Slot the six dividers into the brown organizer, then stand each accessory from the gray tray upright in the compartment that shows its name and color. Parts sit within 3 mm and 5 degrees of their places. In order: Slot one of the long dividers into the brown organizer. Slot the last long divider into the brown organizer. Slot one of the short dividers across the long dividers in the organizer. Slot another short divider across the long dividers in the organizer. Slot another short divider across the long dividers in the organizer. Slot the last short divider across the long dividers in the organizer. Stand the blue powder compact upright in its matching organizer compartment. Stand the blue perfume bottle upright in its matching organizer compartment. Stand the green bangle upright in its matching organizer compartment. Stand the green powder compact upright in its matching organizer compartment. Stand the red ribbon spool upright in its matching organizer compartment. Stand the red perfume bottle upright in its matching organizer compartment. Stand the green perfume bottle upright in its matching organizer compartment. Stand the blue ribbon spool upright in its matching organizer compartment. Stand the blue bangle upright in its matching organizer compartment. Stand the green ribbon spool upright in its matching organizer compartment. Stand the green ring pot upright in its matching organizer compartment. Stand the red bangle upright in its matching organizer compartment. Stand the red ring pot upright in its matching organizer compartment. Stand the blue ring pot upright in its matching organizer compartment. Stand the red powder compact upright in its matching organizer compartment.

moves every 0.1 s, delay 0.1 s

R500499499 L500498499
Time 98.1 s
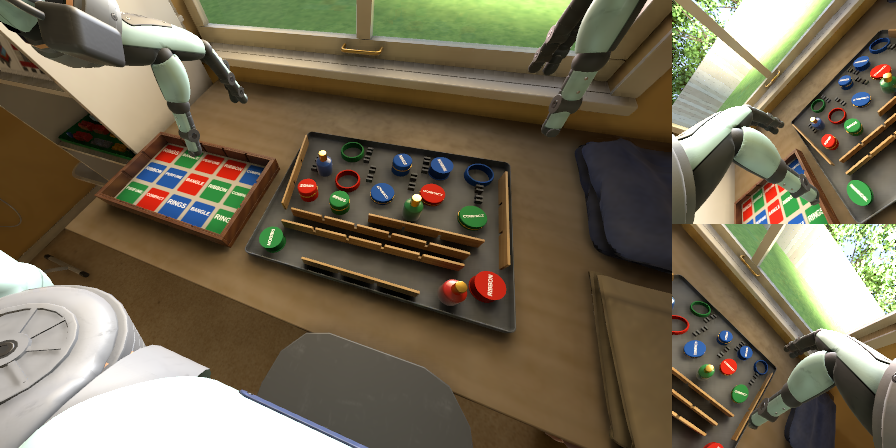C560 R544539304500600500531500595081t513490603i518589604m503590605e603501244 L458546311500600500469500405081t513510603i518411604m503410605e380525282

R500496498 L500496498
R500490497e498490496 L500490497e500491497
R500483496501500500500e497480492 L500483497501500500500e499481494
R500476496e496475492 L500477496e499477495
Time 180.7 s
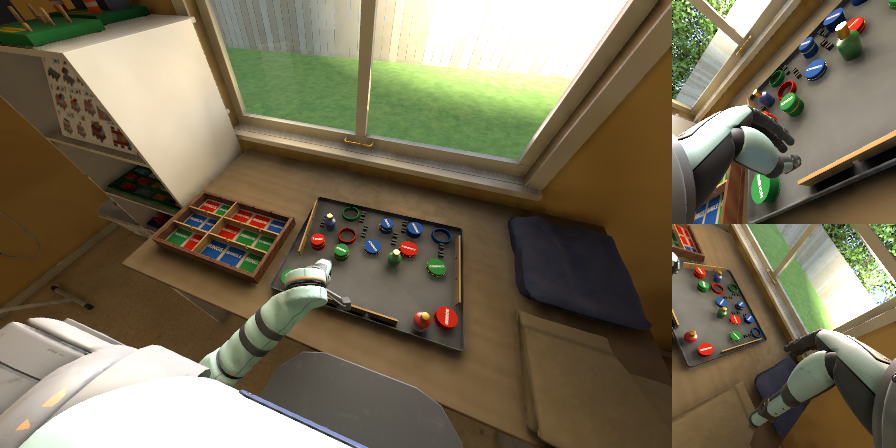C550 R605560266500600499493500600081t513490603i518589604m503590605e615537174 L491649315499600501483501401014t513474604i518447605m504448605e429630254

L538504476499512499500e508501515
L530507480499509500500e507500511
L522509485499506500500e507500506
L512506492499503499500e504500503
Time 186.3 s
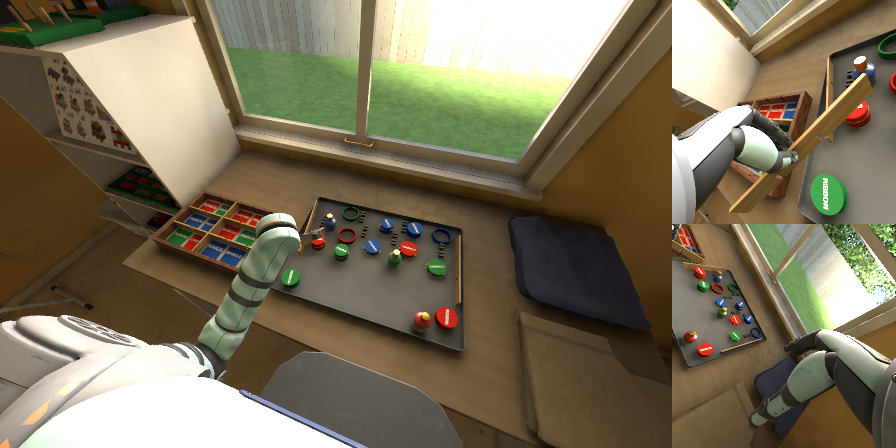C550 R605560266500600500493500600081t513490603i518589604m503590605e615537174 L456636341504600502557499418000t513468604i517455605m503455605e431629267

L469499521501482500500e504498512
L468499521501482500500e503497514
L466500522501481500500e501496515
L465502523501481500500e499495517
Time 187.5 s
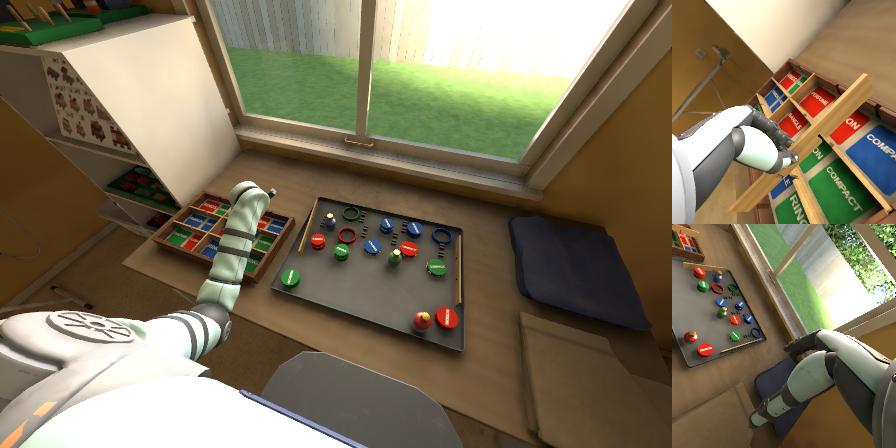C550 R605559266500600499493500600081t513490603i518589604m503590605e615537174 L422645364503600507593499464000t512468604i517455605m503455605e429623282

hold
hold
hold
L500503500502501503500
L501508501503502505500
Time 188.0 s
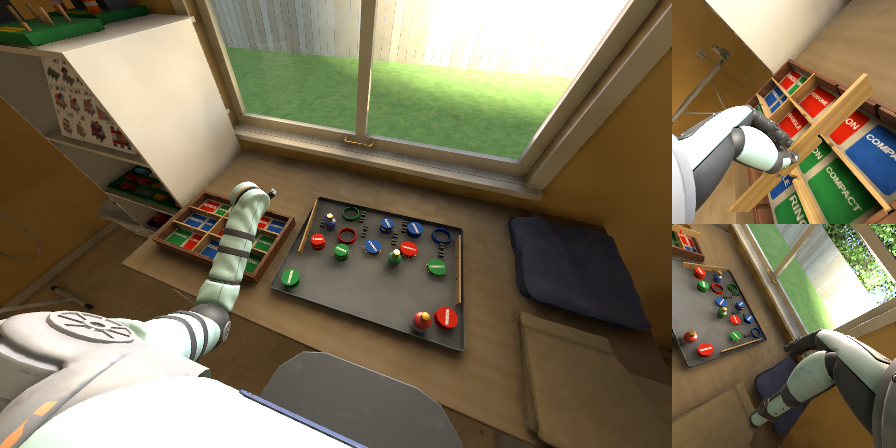C550 R605560266500600499493501600081t513490603i518589604m503590605e615537174 L422645364503600507593500464000t512468604i517455605m503455605e429623282

L500507500
L499504499e495499500
L499502499
L500502500500500500500
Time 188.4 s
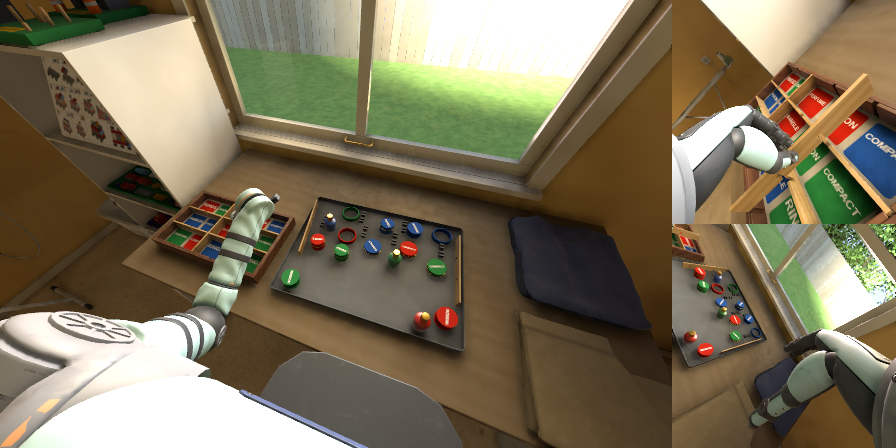C550 R605559266500600499493500600081t513490603i518589604m503590605e615537174 L422648365498600509593505463000t512468604i517455605m503455605e426623281

L500504499
L499505499
hold
L499499499
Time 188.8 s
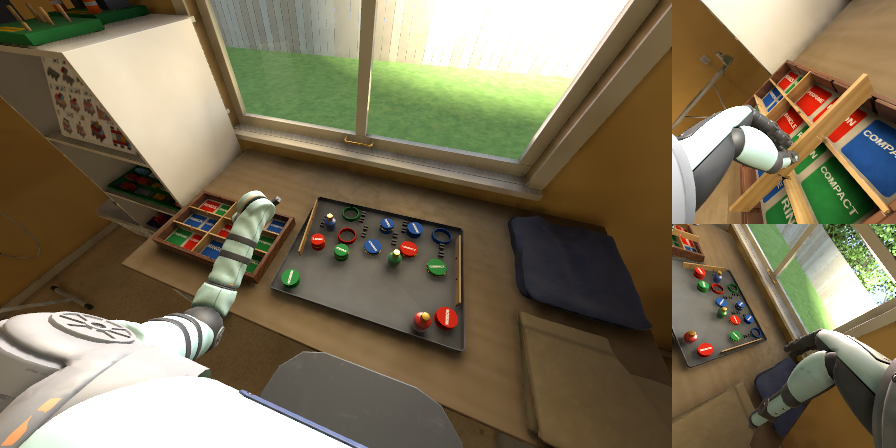C550 R605560266500600499493501600081t513490603i518589604m503590605e615537174 L422651365498600509593505463000t512468604i517455605m503455605e426623281

hold
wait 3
L500498499
hold
hold
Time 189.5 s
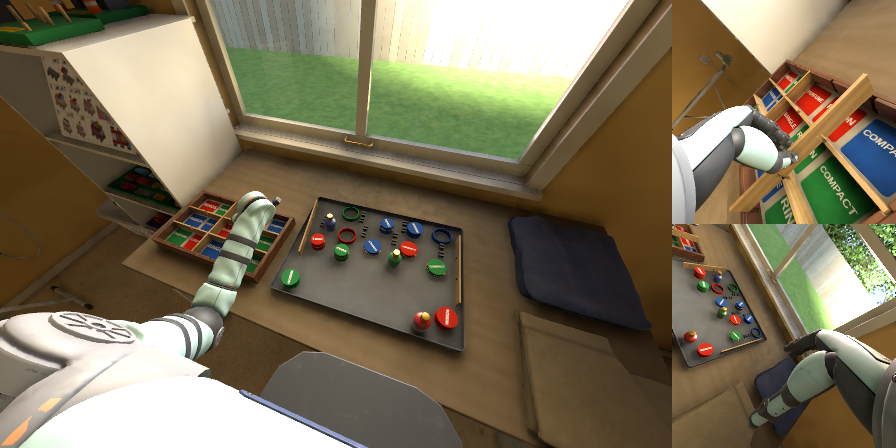C550 R605560266500600499493501600081t513490603i518589604m503590605e615537174 L422651364498600509593505463000t512468604i517455605m503455605e426623281

hold
L499499499
L499501498500500501500
L499502498499500501500
L499502499498500501500
L499502500498500501500
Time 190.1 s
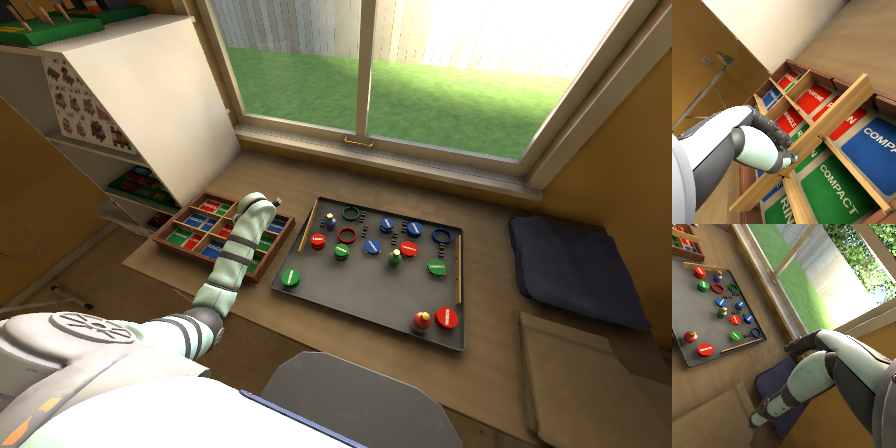C550 R605560266500600499493501600081t513490603i518589604m503590605e615537174 L422652364497600508593506463000t512468604i517455605m503455605e426623281

L499502500498500501500
L500502500498500501500
L501502499498500501500
L501502499
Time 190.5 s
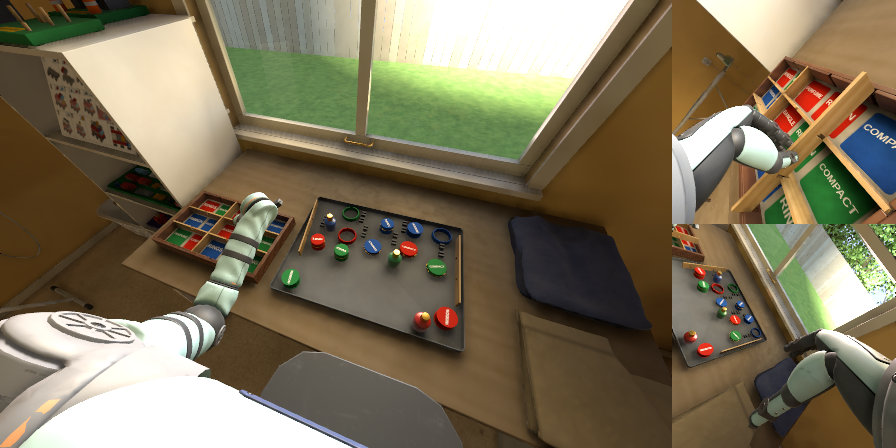C550 R605560266500600499493501600081t513490603i518589604m503590605e615537174 L422653364495600505593506463000t512468604i517455605m503455605e427623282

L500503500499500500500t499489496m500504499
L499503500499500500500
L499503500
L499504500
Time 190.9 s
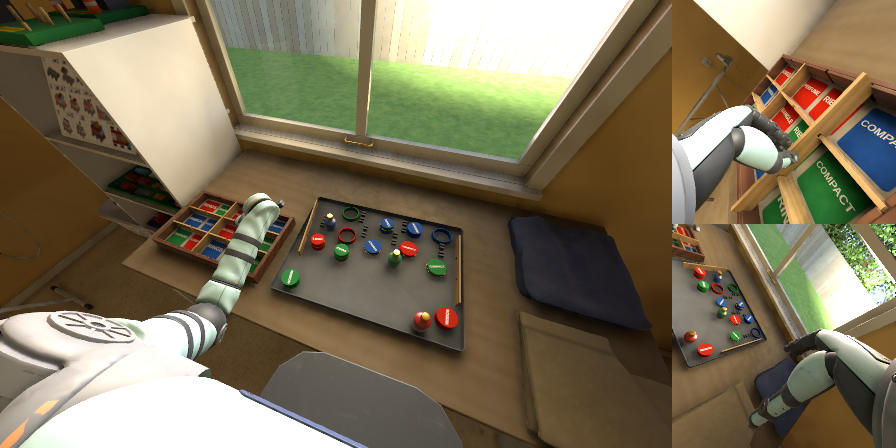C550 R605559266500600499493501600081t513490603i518589604m503590605e615537174 L423655364495600503593506463000t512468604i517455605m503455606e427623282

L499504500
L499504500500500500500
L499504499
L499503499
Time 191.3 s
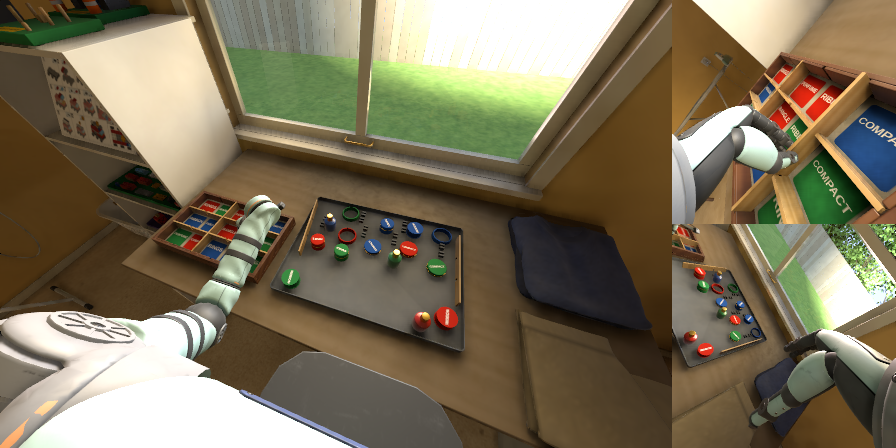C550 R605560266500600499493501600081t513490603i518589604m503590605e615537174 L423657365495600503593506463000t512468604i517455605m503455606e427623282

L500502499
Lt500494498i500504499m500502499
Lt500499500i500500501m500500501
L499499500t500501500i500499500m500499500
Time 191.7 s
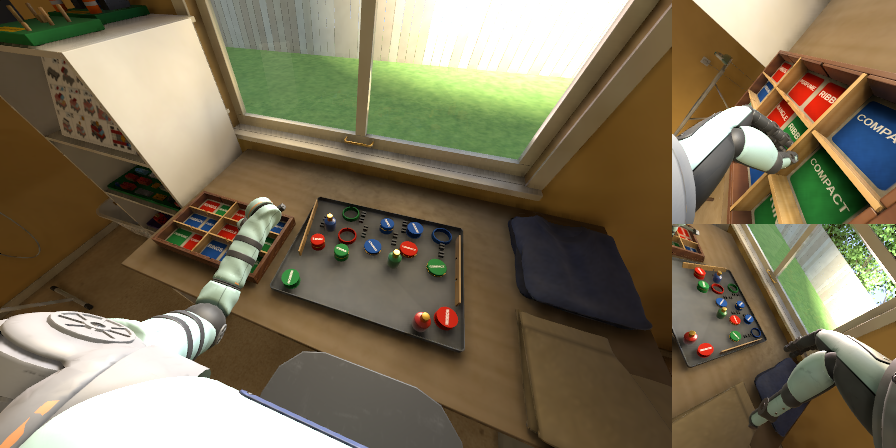C550 R605560266500600499493501600081t513490603i518589604m503590605e615537174 L423659365495600503593506463001t512468604i517454606m503455606e427623282

Lt500502500i500499499m500498500
Lt500502500i500498499m500498499
Lt500503500i500497500m500497500
Lt500504500i500495500m500494500
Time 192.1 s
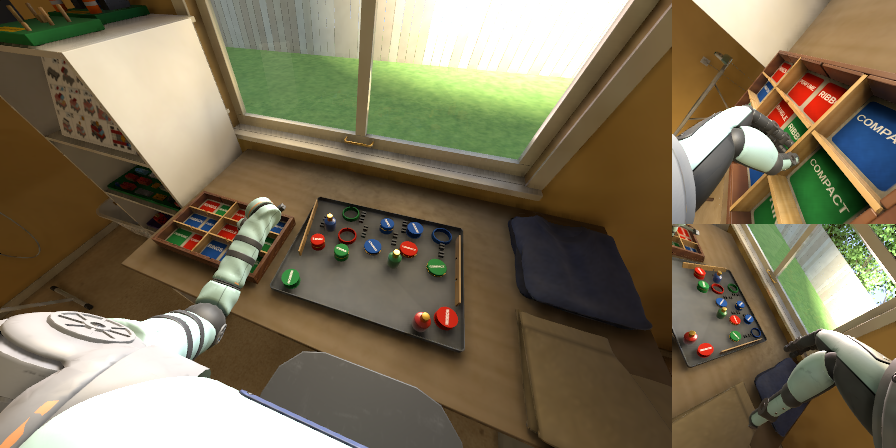C550 R605560266500600499493501600081t513490603i518589604m503590605e615537174 L423659365495600503593506463005t511470604i517453605m503453606e427623282

Lt501503500
Lm501497499
hold
Li501499500
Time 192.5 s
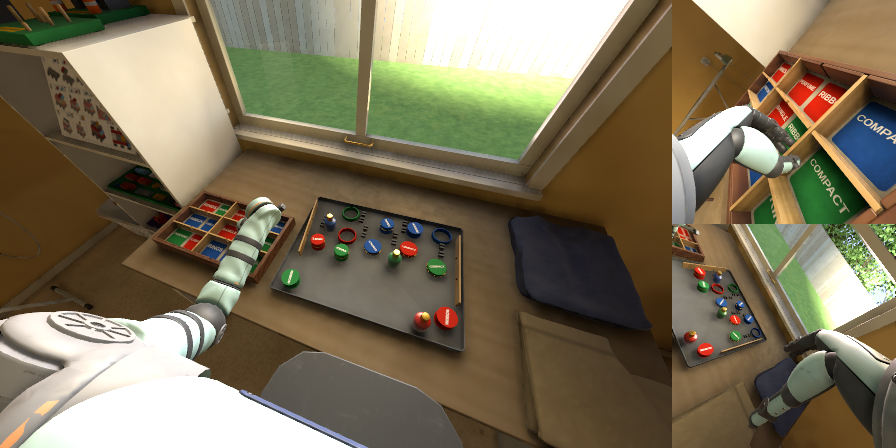C550 R605560266500600499493501600081t513490603i518589604m503590605e615537174 L423659365495600503593506463014t512474604i518448605m504447605e427623282

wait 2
L499489499
L499480499e501499502
L499475499e502499504
L499473499e505499505
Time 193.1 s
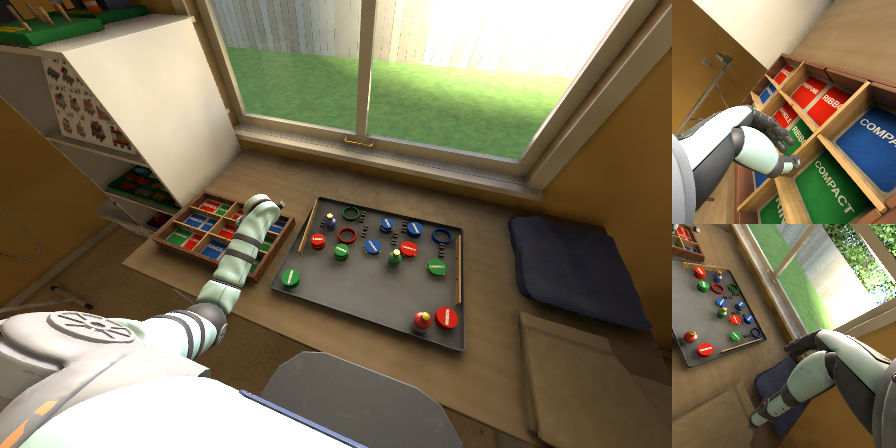C550 R605560266500600499493501600081t513490603i518589604m503590605e615537174 L422653365495600503593506462014t512474604i518448605m504447605e427623283

L500475500e506499505
L500479500
L499488499
L499495499
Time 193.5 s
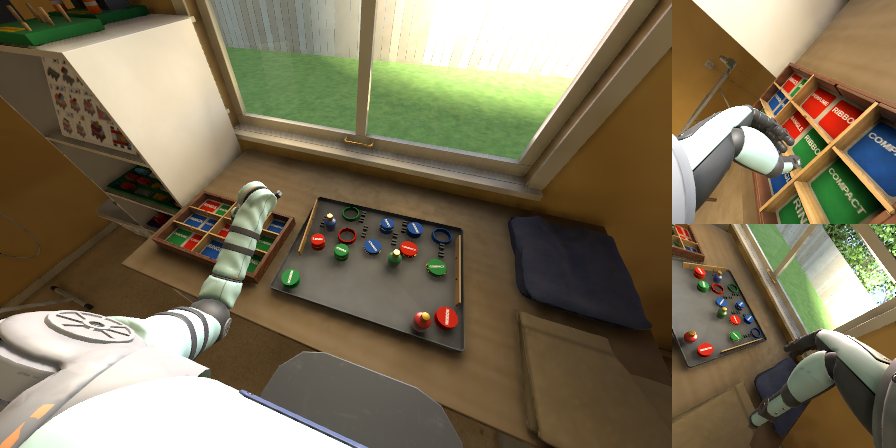C550 R605560266500600499493501600081t513490603i518589604m503590605e615537174 L423644365495600503592506462014t512474604i518448605m504447605e429622284

hold
hold
hold
B500500499
B500500498
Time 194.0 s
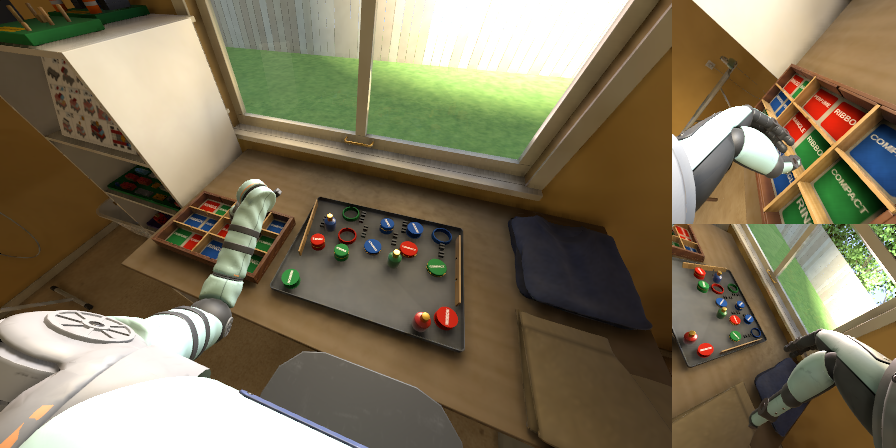C550 R605559266500600499493501600081t513490603i518589604m503590605e615537174 L423643365495600503593506463014t512474604i518448605m504447605e429622284

B500500496
B500499494
B500499492
B500499491
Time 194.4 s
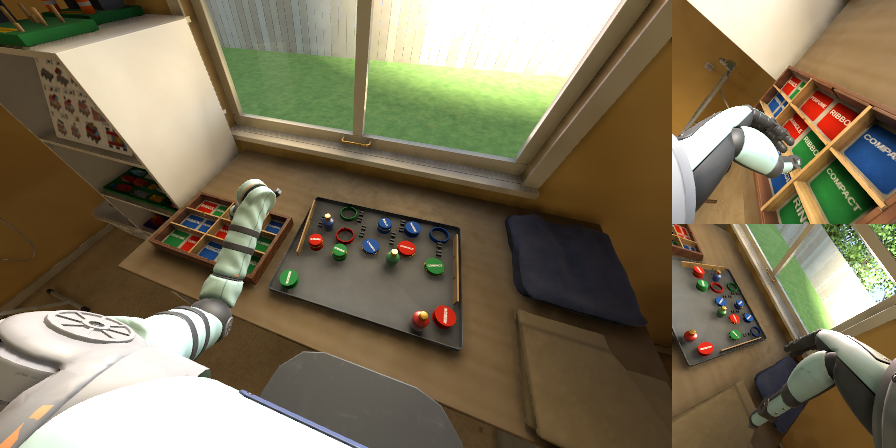C550 R605559266500600499493501600081t513490603i518589604m503590605e615537174 L423643365495600503593506463014t512474604i518448605m504447605e430622284

B500499489
B501499488
B501499487
B500499486
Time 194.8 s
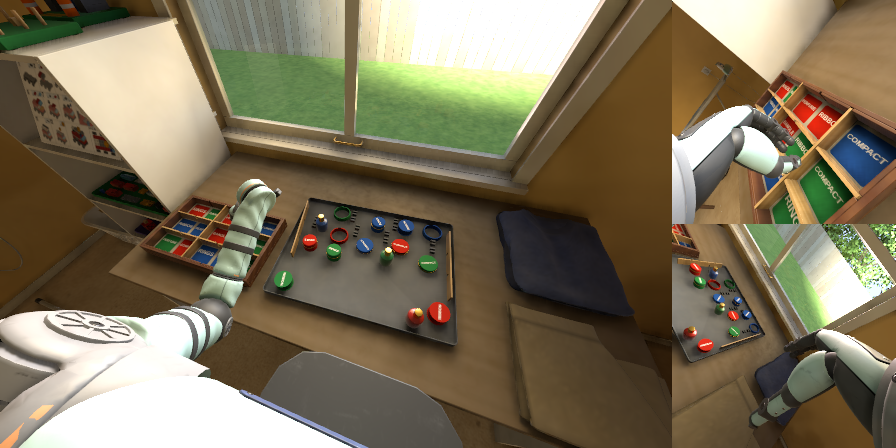C550 R605560266500600499493500600081t513490603i518589604m503590605e615537174 L423643365495600503593506463014t512474604i518448605m504447605e429622285

B500499485
B500499484
B500499483
B501499483
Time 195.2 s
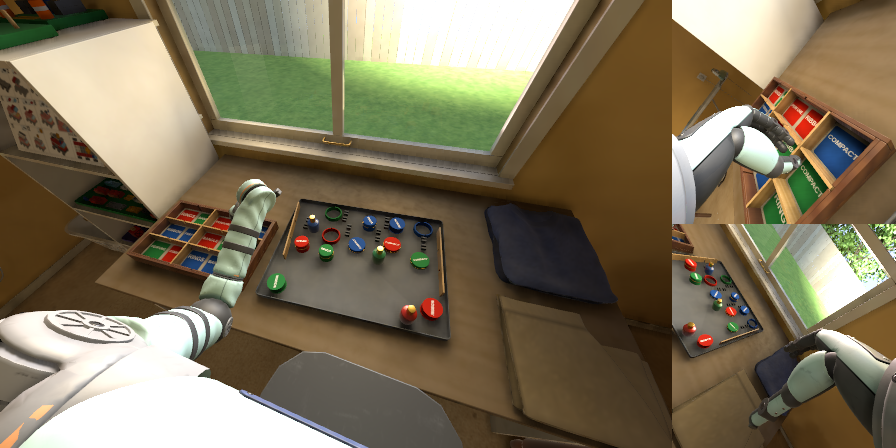C550 R605559266500600500493500600081t513490603i518589604m503590605e615537174 L422643365495600503593506463014t512474604i518448605m504447605e429622285

B501498483
B500498483
B500499483
B501499483
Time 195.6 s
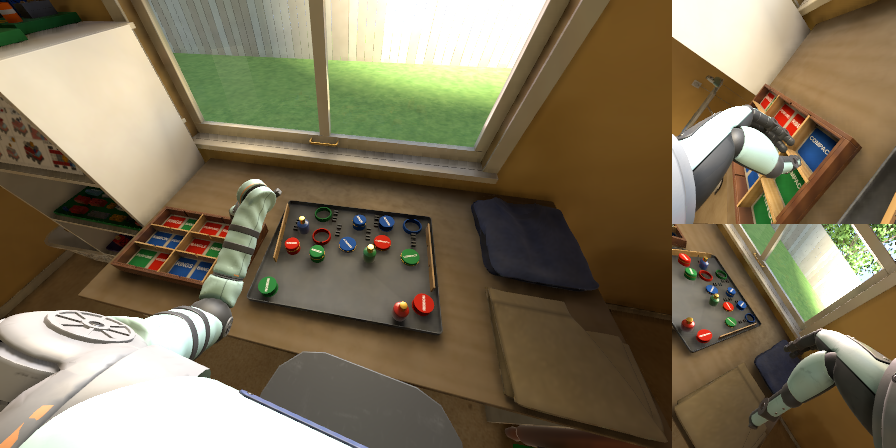C550 R605560266500600499493501600081t513490603i518589604m503590605e615537174 L422643365495600503593506463014t512474604i518448605m504447605e429622284

B501498483
B500498484
B500499485
B500499486
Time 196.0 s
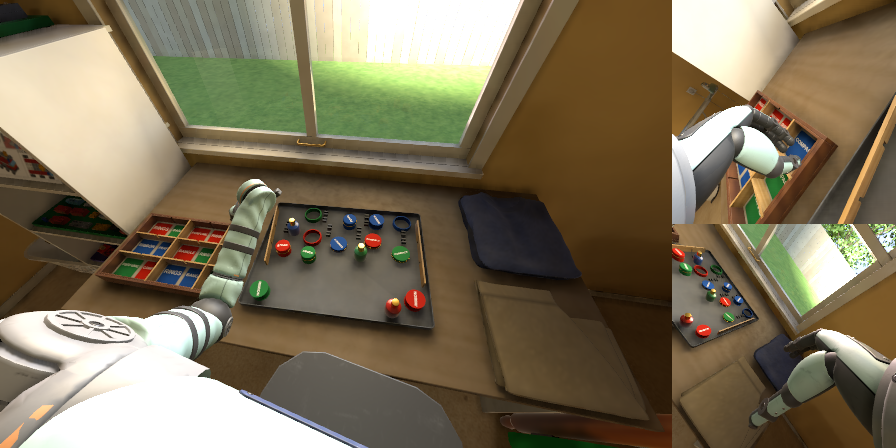C550 R605560266500600499493501600081t513490603i518589604m503590605e615537174 L423643365495600503593506463014t512474604i518448605m504447605e429622284

B500499487
B500499489
B500499490
B500499491
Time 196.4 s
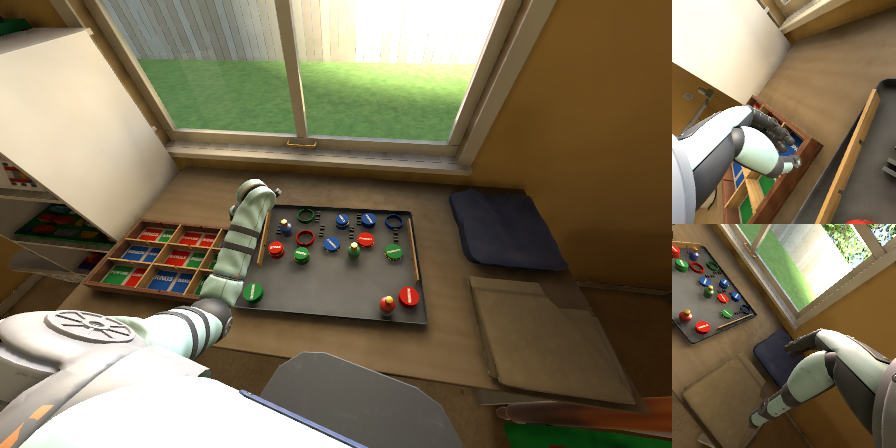C550 R605559266500600499493500600081t513490603i518589604m503590605e615537174 L423643365495600503593506463014t512474604i518448605m504447605e430622285

B501500493
B501500495
B500500496
hold
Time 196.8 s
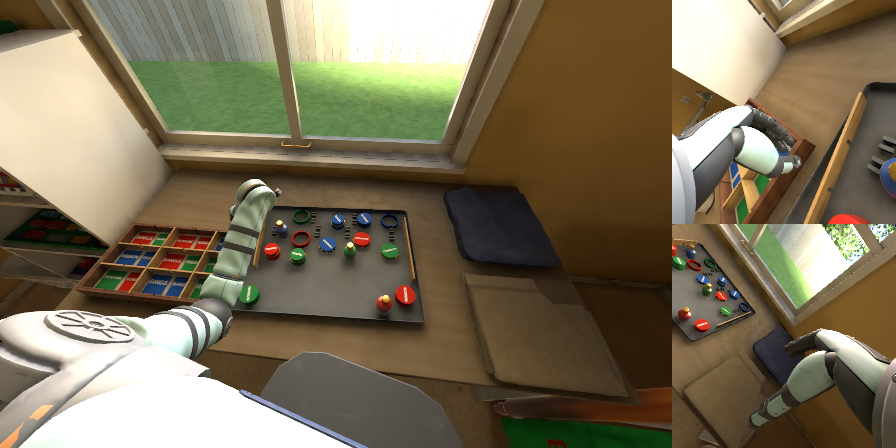C550 R605560266500600499493501600081t513490603i518589604m503590605e615537174 L422644365495600503593506463014t512474604i518448605m504447605e429622284

hold
hold
hold
hold
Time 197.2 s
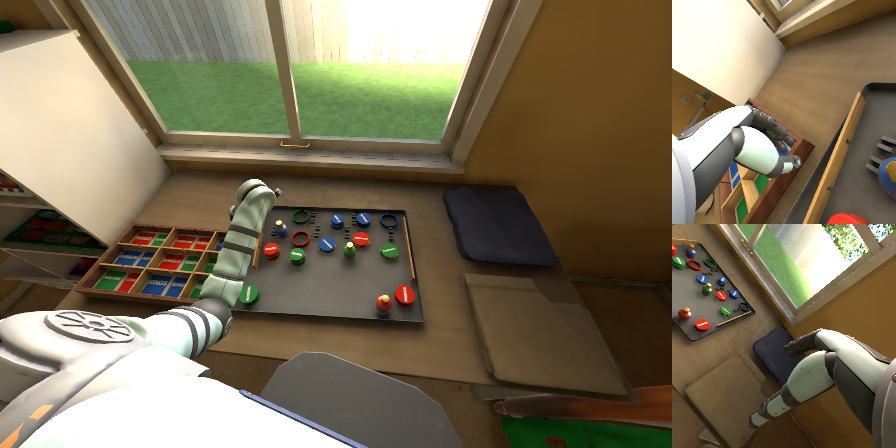C550 R605559266500600500493500600081t513490603i518589604m503590605e615537174 L423643365495600503593506463014t512474604i518448605m504447605e430622285

hold
hold
hold
hold
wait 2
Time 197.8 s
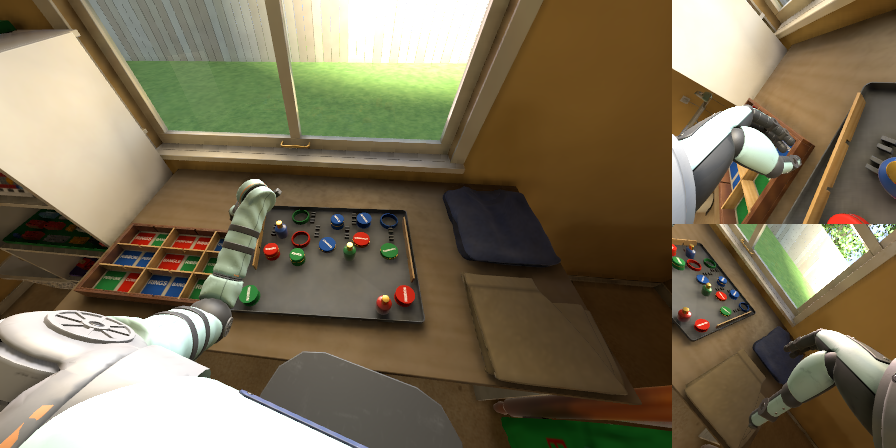C550 R605559266500600499493501600081t513490603i518589604m503590605e615537174 L423643365495600503593506463014t512474604i518448605m504447605e429622284

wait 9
L501497501500508500500t501499500i500501500
L502495502500515500500t501494499i499503499m500501500
L502496501500518499500t500498500i500501500m499500500
L501498501500519499500t500494499i500504499m500502500
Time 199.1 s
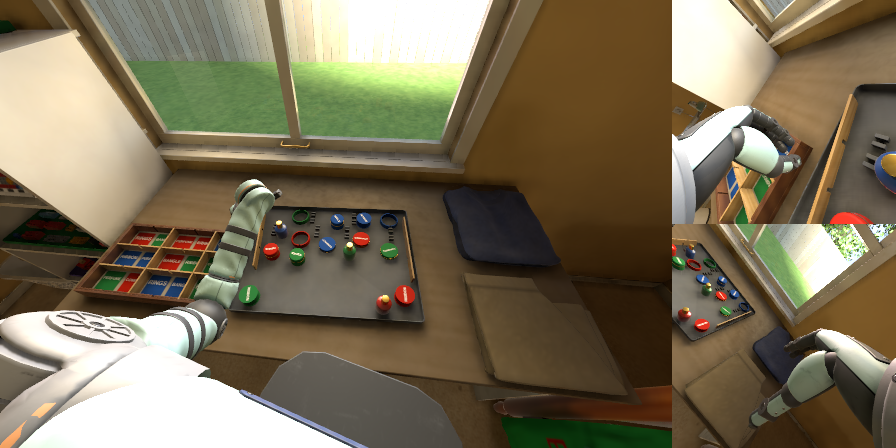C550 R605560266500600499493501600081t513490603i518589604m503590605e615537174 L423642365495600504586506449010t513471604i518449605m504448605e423622283

L500499501500518499500t500502501i500499501m500501501
L500499501499518499500e473492495
L501498500499519499500
L500498500500518499500
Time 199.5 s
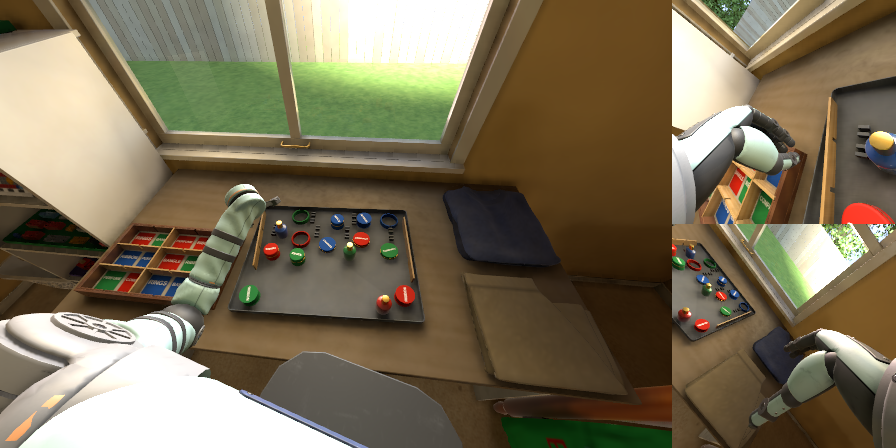C550 R605560266500600499493501600081t513490603i518589604m503590605e615537174 L424642366497600504568505427010t513472604i518449605m503449606e412619280

L500498500500518499500
L500499500500518500500
L500498501500518500500
L501498500500519499500
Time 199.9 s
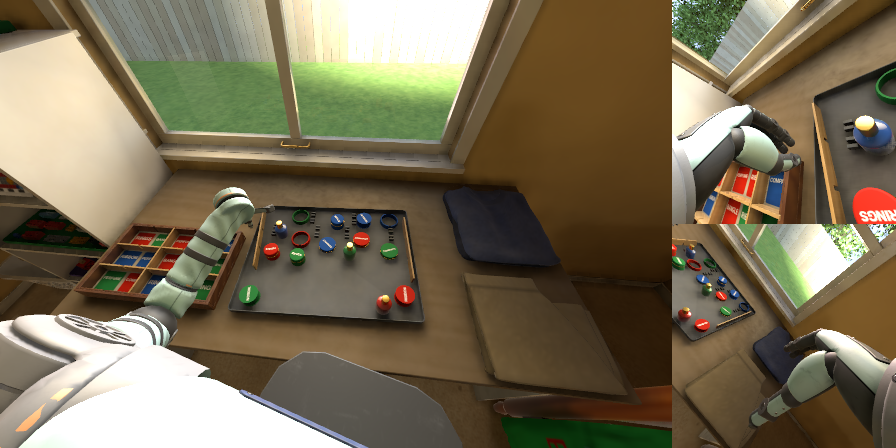C550 R605560266500600499493501600081t513490603i518589604m503590605e615537174 L425642367498600504549505413011t513472605i518449606m503449606e405616278

L501498500500519499500
L500499500499518499500
L500499500499518499500
L500499500500518500500
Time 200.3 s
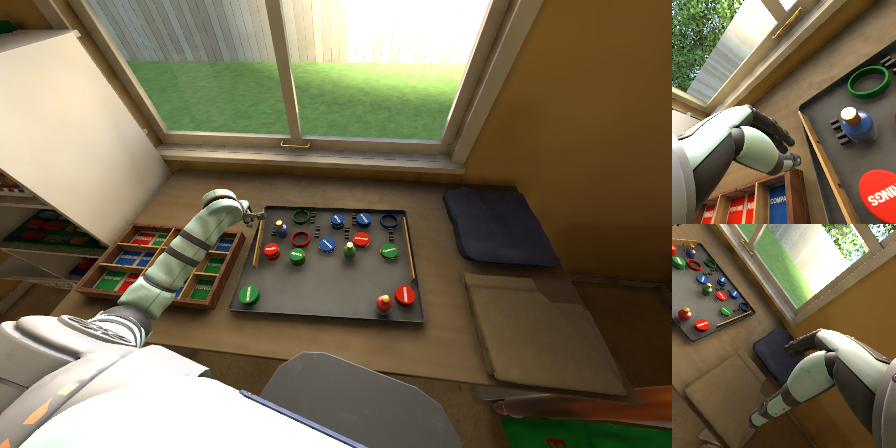C550 R605560266500600499493501600081t513490603i518589604m503590605e615537174 L425642367500600503519503402011t513472605i518449606m503449606e395609277

L500499500500518500500
L500498500500518499500
L500498501500518499500
L500499500499519500500
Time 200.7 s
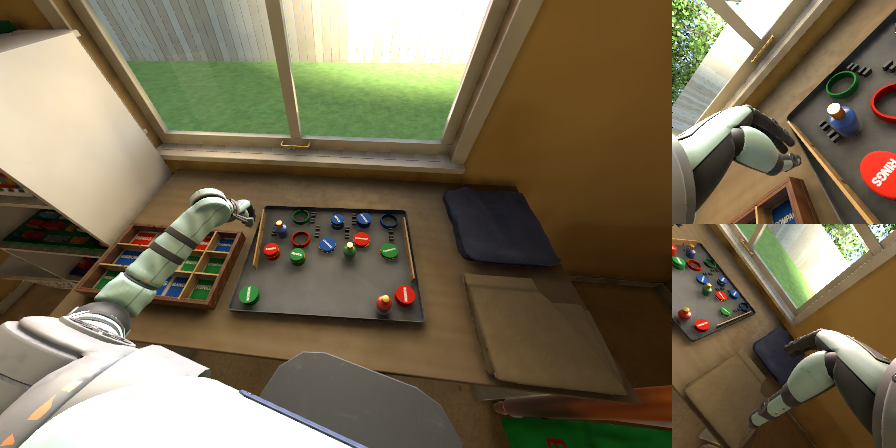C550 R605560266500600499493501600081t513490603i518589604m503590605e615537174 L425642367501600503495503400011t513472605i518449606m503449606e391605277

L500499500499519500500
L500498500500518500500
L500499500500518500500
L501499500500518500500
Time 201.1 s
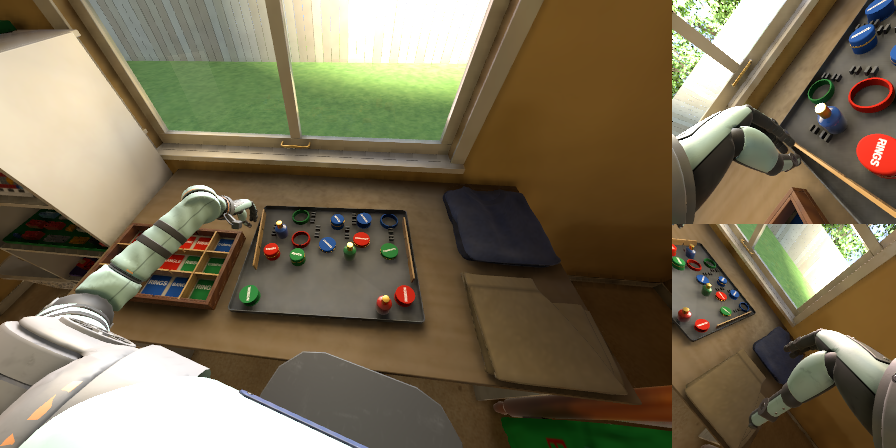C550 R605560266500600499493501600081t513490603i518589604m503590605e615537174 L426643368501600502467502406011t513472605i518449606m503449606e387600278

L501499500500519500500
L501499500499519500500
L500499500499518500500
L500499500500518500500
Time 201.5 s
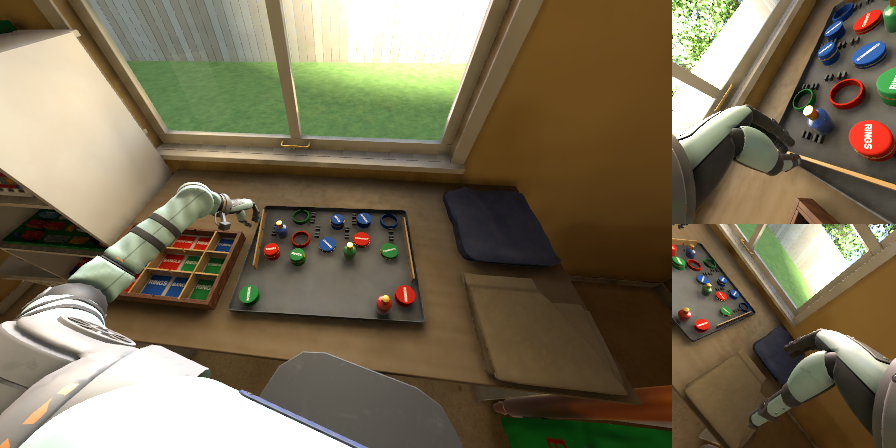C550 R605560266500600499493501600081t513490603i518589604m503590605e615537174 L426643368502600501439502421011t513472605i518449606m503449606e386595282

L501499500500519501500
L501499500500519501500
L501500500500518500500
L501500500500518500500
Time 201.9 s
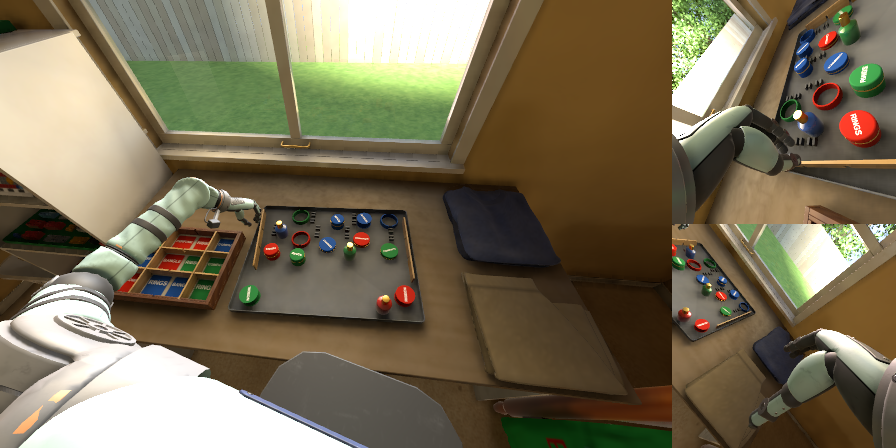C550 R605560266500600499493501600081t513490603i518589604m503590605e615537174 L427643368501600500419501441011t513472605i518449606m503449606e388595287

L501500500500518501500
L500500500500518501500
L500500500500518500500
L501501500500518500500
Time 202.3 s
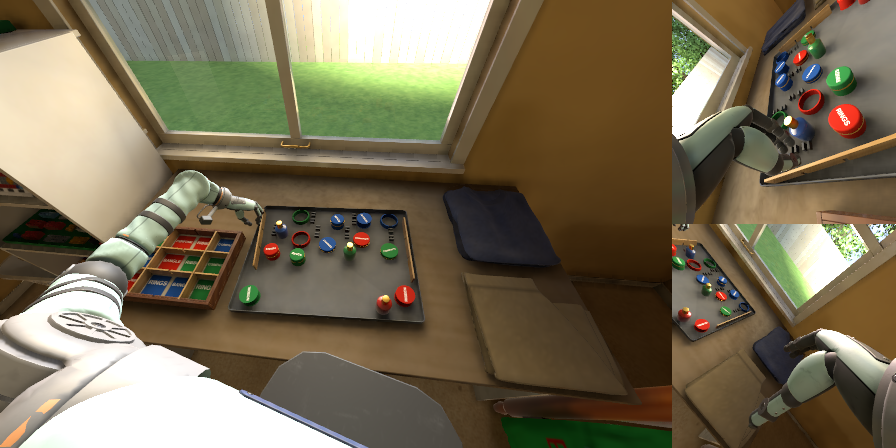C550 R605560266500600499493501600081t513490603i518589604m503590605e615537174 L427644369501600500408501462011t513472605i518449606m503449606e391595291

L501504500500519501500
L501507500500518501500
L500514499500511501500
L500520498499504501500
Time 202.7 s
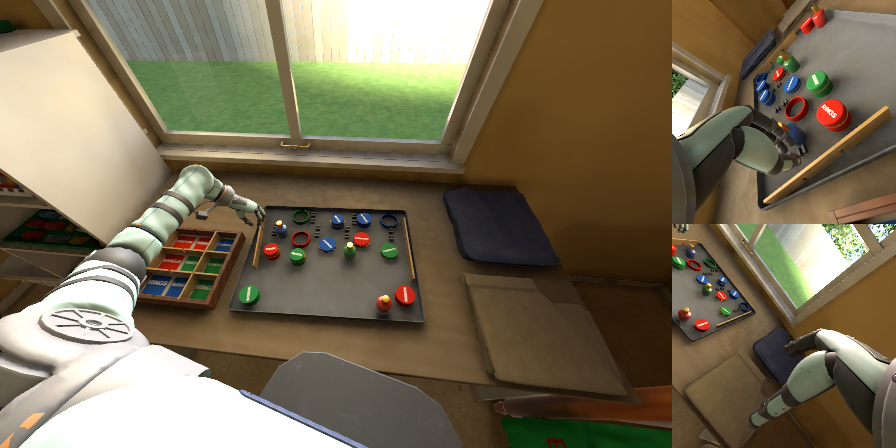C550 R605560266500600499493501600081t513490603i518589604m503590605e615537174 L427647369500600500401500489011t513472605i518449606m503449606e396594298

L500514499500501500500
L500504499
hold
hold
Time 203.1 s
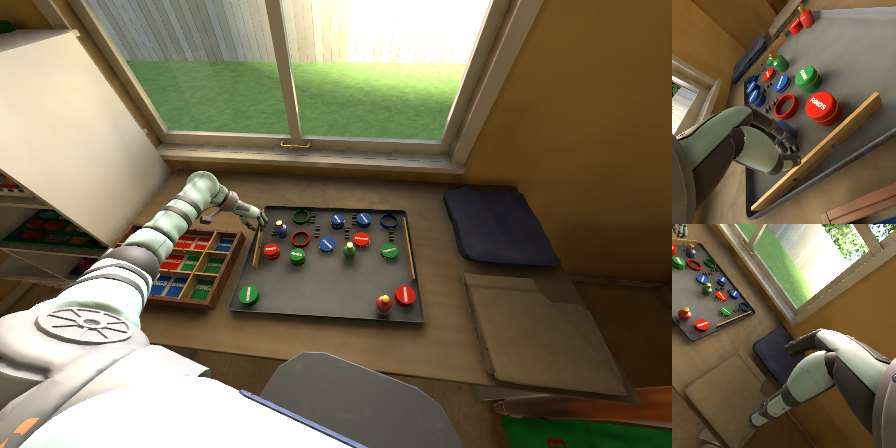C550 R605559266500600499493501600081t513490603i518589604m503590605e615537173 L427653369500600500400500493011t513472605i518449606m503449606e399596299

L499506499t500502500i500499500m500499500
L498513499
L498515499
L499515499
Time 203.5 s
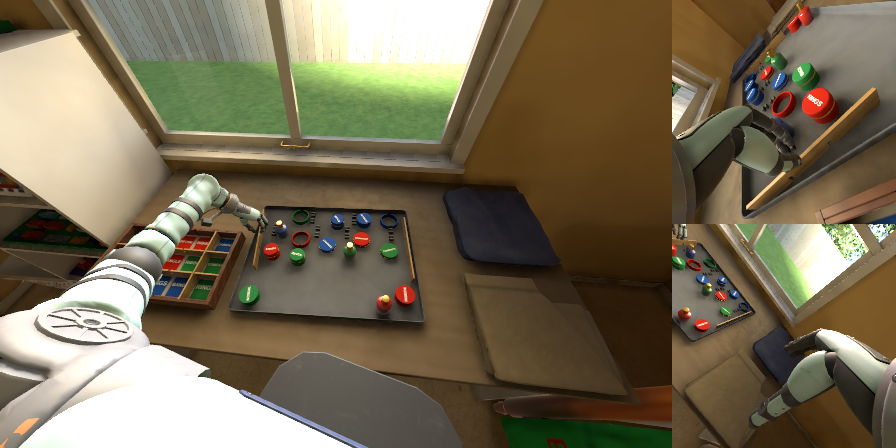C550 R605560266500600499493501600081t513490603i518589604m503590605e615537174 L427657369500600500400500493013t513474605i518448606m503448606e402598300

L500512499
L501508499
L500504499500499501500
L499502499
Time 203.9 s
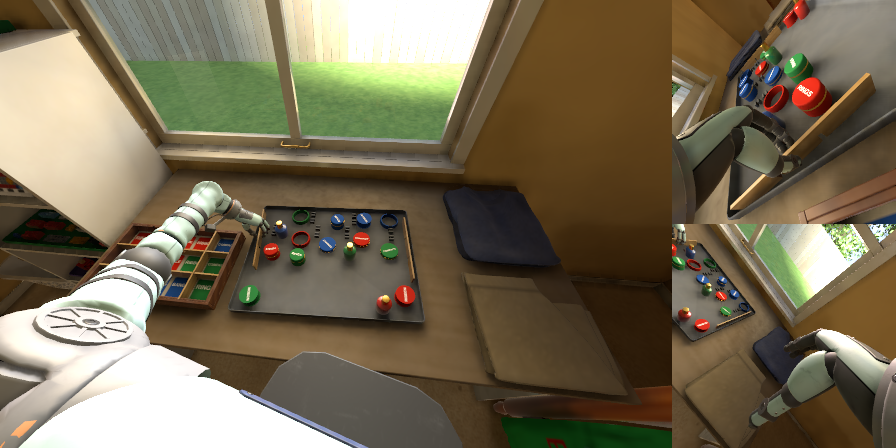C550 R605560266500600499493501600081t513490603i518589604m503590605e615537174 L427662369500600500400500493014t513474605i518448606m503448606e404599300

L499500499
hold
Lt500496500i500504500m500504500
Lt500494500i500506500m500506500
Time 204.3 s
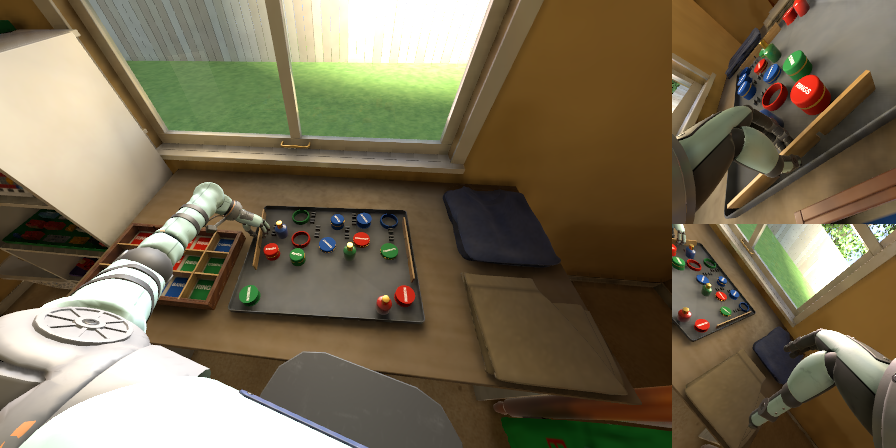C550 R605560266500600499493501600081t513490603i518589604m503590605e615537174 L427663369499600500400499492013t513474605i518448606m503449606e404599300

Lt500494500i500506500m500506500
Lt500494500i500507500m500507500
Lt500495499i500506499m500506499
L500497499i500504498m500502498
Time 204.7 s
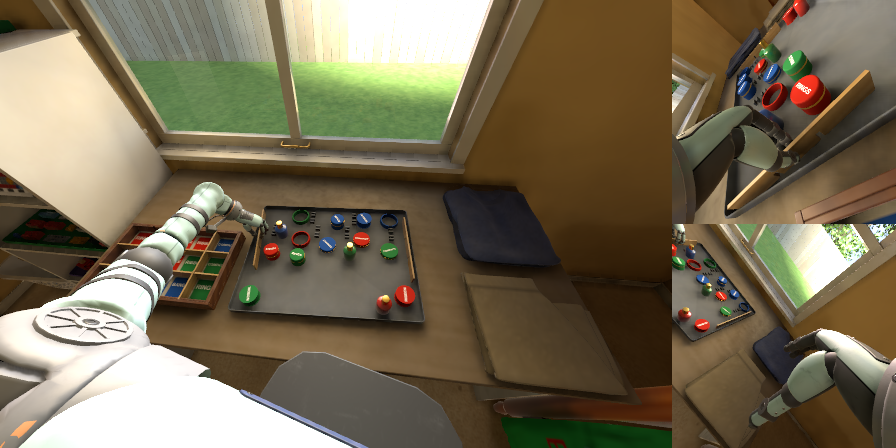C550 R605560266500600499493501600081t513490603i518589604m503590605e615537174 L427662369499600500400499492002t513469605i518455606m503455607e404599300

L500493499t501490496i499506497m500503497
L500482500t502484493i499506496m501503497
L500469500t502483494
L500457499t502485494
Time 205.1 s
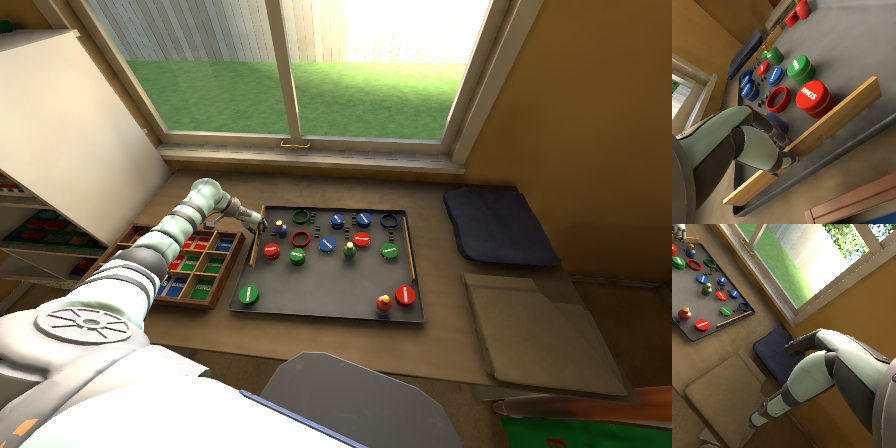C550 R605560266500600499493501600081t513490603i518589604m503590605e615537173 L427657369499600500400499492000t513468604i517456606m504455605e402598300

L498452498t501487495i500509496m500505498
L490460497500494499500
L482471495500488499500
L476483494499484499500
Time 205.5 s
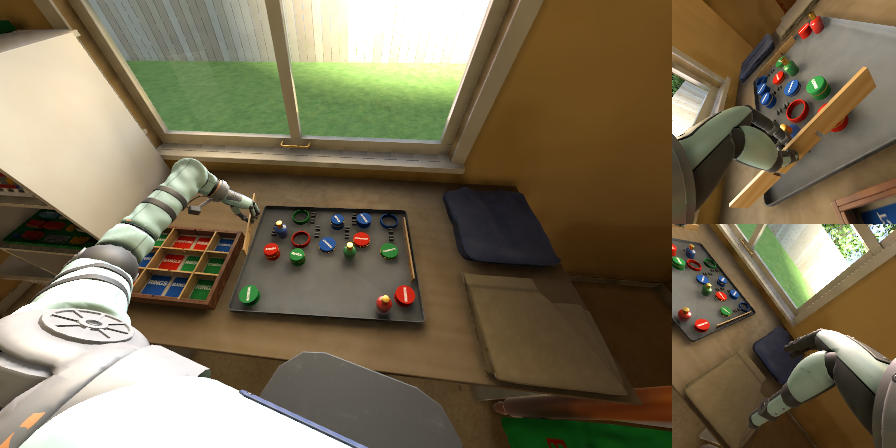C550 R605560266500600499493501600081t513490603i518589604m503590605e615537174 L423639368499600500401499483000t513467604i518455605m504454606e391591295

L474491494499483500500
L475495494499482500500
L477496494500482499500
L477497494500482500500
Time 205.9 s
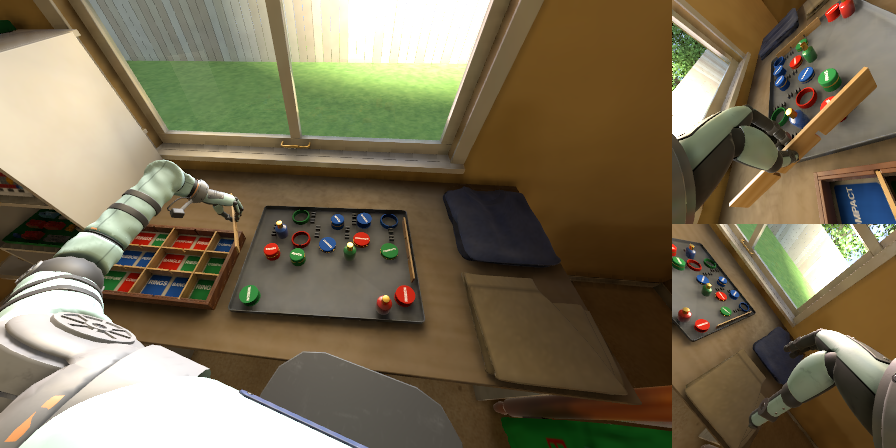C550 R605560266500600499493501600081t513490603i518589604m503590605e615537174 L413636366500600499408499461000t513467604i518455605m504454606e385588289

L478498494500482500500
L478498494500482500500
L479498494500482500500
L480497495500482499500
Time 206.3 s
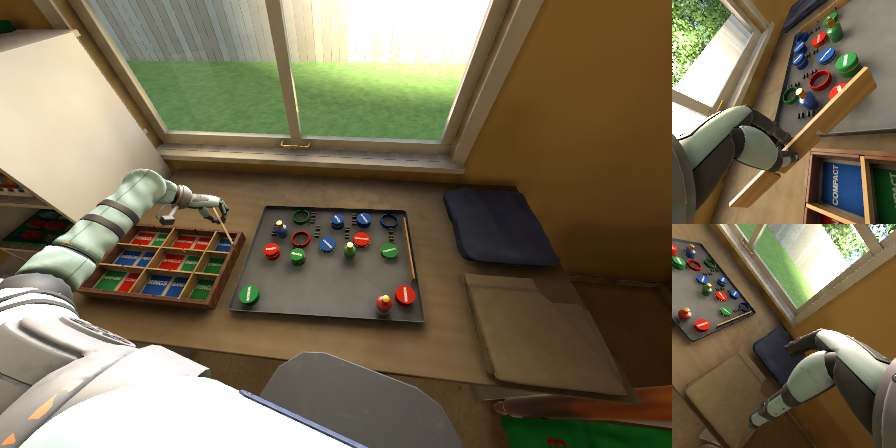C550 R605560266500600499493501600081t513490603i518589604m503590605e615537174 L403636363501600499422500437000t513467604i518455605m504454606e379587280

L480498495500482499500
L480499494499482500500
L481498494499482500500
L481498495500482500500
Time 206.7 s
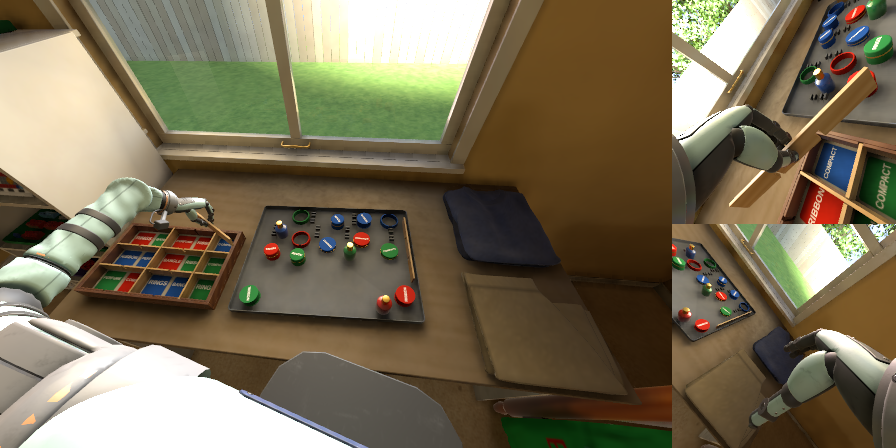C550 R605560266500600499493501600081t513490603i518589604m503590605e615537174 L394636361502600498446499416000t513467604i518455605m504454606e374583272

L481498496500482500500e495497486
L481499495500482500500e495497487
L482498495500482500500t502488495
L482498495500481500500
